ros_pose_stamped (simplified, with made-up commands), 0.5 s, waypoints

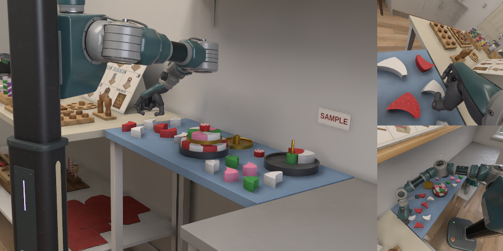R 571 77 841, -5 -1 -100, -19 98 0, 24, tips 16 20 106, 16 74 108, 6 44 74, -10 40 66, -21 39 60. Base. Camera -1097 -1002 1307, 85 46 -24, 48 -87 3
pose: {position: {x: 0.5709, y: 0.0766, z: 0.8410}, orientation: {x: 0.098, y: -0.995, z: 0.003, w: 0.027}}
gripper: {position: 0.0241}
thumb: {thumb_x: 0.0164, thumb_y: 0.0197, thumb_z: 0.1064}
index: {index_x: 0.0164, index_y: 0.0739, index_z: 0.1081}
middle: {middle_x: 0.0064, middle_y: 0.0438, middle_z: 0.0738}
ring: {ring_x: -0.0098, ring_y: 0.0405, ring_z: 0.0662}
little: {little_x: -0.0215, little_y: 0.0392, little_z: 0.0597}
base: {forward: 0.0000, left: 0.0000, turn_left: 0.000}

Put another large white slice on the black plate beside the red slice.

pose: {position: {x: 0.5725, y: 0.0766, z: 0.8183}, orientation: {x: 0.096, y: -0.995, z: 0.003, w: 0.025}}
gripper: {position: 0.0246}
thumb: {thumb_x: 0.0163, thumb_y: 0.0198, thumb_z: 0.1064}
index: {index_x: 0.0163, index_y: 0.0745, index_z: 0.1079}
middle: {middle_x: 0.0064, middle_y: 0.0438, middle_z: 0.0739}
ring: {ring_x: -0.0098, ring_y: 0.0405, ring_z: 0.0663}
little: {little_x: -0.0211, little_y: 0.0393, little_z: 0.0590}
base: {forward: 0.0000, left: -0.0001, turn_left: 0.000}
